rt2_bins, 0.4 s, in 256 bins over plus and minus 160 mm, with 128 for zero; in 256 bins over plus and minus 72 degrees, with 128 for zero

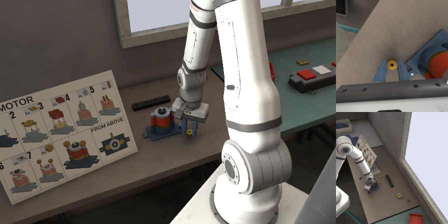R 346 -166 29, 0 0 -100, 95 31 0, 24. Camera -44 389 698, 50 -57 -65, -77 -64 -3

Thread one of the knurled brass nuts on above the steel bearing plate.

0 140 134 176 128 128 139 254
